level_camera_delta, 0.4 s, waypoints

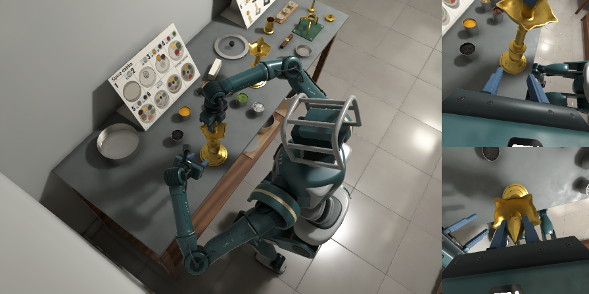R -2 1157 731, 1 100 -1, 61 0 79, 31. L -59 1234 620, 35 67 65, 88 1 -47, 51. Base. Camera 2201, 2 88 48, 100 -2 0

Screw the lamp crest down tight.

R499500501501547499488 L500500500 B500500500
